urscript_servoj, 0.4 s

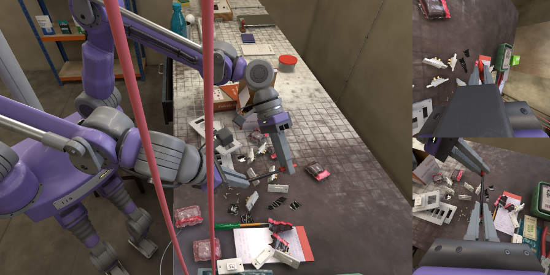R joints -25 16 99 32 49 131, 520 187 135, 33 64 -70, 86 -50 -5, 6. L joints 22 13 102 41 55 25, 583 296 122, 64 -28 -71, 62 -35 70, 10. Torso joints 277. Camera 670 -123 615, -45 54 -71, 77 64 0
servoj([-0.4310, 0.2785, 1.7238, 0.5548, 0.8565, 2.2838]) # right
rq_move(235) # right
servoj([0.3917, 0.2288, 1.7724, 0.7242, 0.9597, 0.4288]) # left
rq_move(223) # left
set_torso([0.277])

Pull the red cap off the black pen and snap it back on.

rq_move(255) # right
servoj([0.4344, 0.3129, 1.7413, 0.7463, 0.9868, 0.3906]) # left
rq_move(255) # left
